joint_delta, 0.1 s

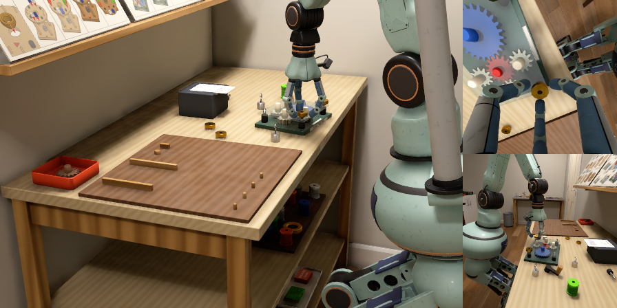R joints 33 4 132 11 35 -158, 261 -179 62, 0 0 -100, -45 89 0, 37, tips 0 -26 147, 23 13 147, -23 14 147. Torso joints 155. Base. Camera -100 1387 554, 32 -88 -36, -94 -33 -1

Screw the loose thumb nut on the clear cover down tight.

R500500500500500446501t500499500i500500500m500500500 B500500500
